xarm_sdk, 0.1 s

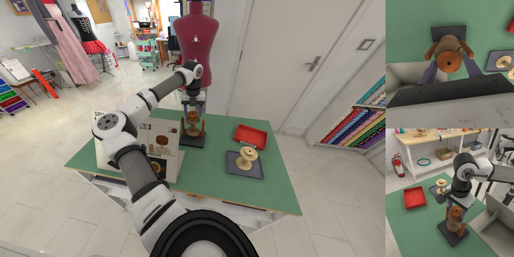R 782 117 199, 0 -1 -100, 18 -98 1, 63. Camera 251 16 612, 71 14 -69, 19 -98 0
arm.set_servo_cartesian([782.0, 116.9, 199.0, 179.6, 0.1, 10.2])
arm.set_gripper_position(484)

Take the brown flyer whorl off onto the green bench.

arm.set_servo_cartesian([781.8, 117.0, 199.3, 179.7, 0.1, -2.5])
arm.set_gripper_position(175)
